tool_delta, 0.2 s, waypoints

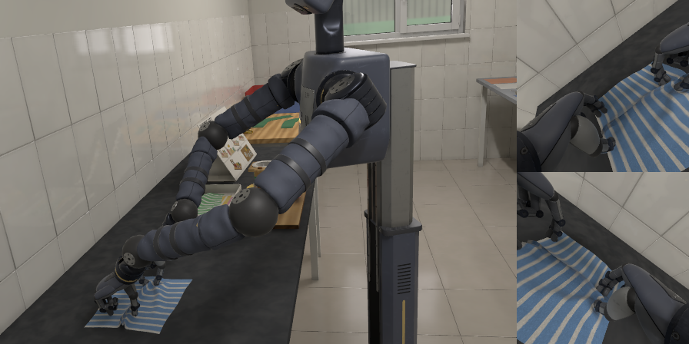R -360 691 1219, -4 99 -14, -100 -4 3, 13, tips 15 33 124, 24 61 125, 6 61 125, -9 41 64, -22 39 58. L -392 668 1052, 4 99 14, 95 1 -30, 48, tips 15 -15 124, 24 -78 125, 6 -78 125, -10 -40 66, -22 -39 59. Base. Camera 706, -3 31 95, 100 8 0

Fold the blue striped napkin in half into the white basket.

R500499499497500500487t502522491i498490496m500490495r499500497l501501498 L500500500500500500501t500500500i500500500m500500500r500500500l500500500 B500500500
